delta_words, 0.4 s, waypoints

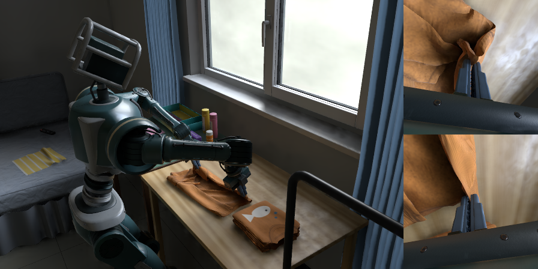R 132 883 1281, 30 94 17, 74 -34 58, 3. L -65 870 1507, 29 94 16, 72 -33 61, 4. Base. Camera 1674, -2 42 91, 100 5 0

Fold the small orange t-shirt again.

R left 10 down 9 near 9 tipaway 3 tipright 2 close 3 L left 17 down 13 near 12 tipaway 3 ccw 1 tipright 2 close 3 B500500500
